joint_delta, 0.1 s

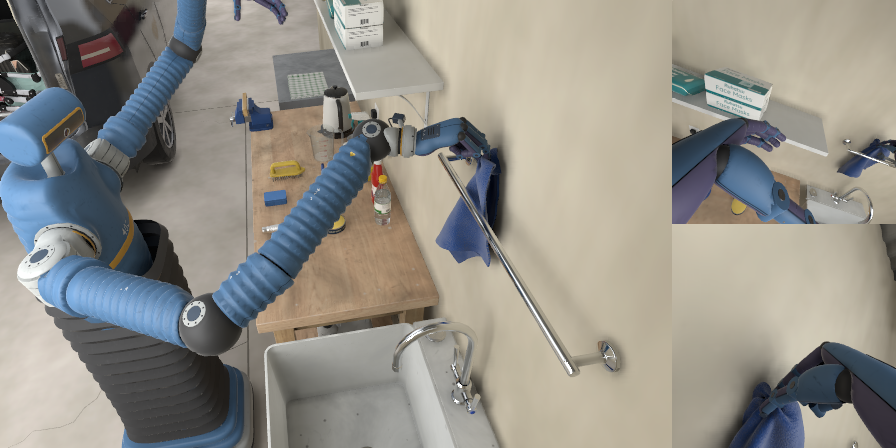R joints 102 40 -75 77 18 -61 79, 1014 -352 1017, 81 -10 -57, 50 -40 77, 2, tips 18 23 146, 15 43 143, 7 38 68, -9 36 57. L joints 123 52 -65 103 92 -84 112, 592 187 1182, 31 -79 -53, -87 -46 17, 116, tips 15 27 139, 23 -111 142, 6 -111 142, -11 -112 137. Torso joints 479. Camera 614 -1126 1556, 8 75 -65, 99 -15 -6

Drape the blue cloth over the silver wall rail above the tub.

R502531500560505469508498t500538495i508465476m501499499r500500500 L501500500500500499500500
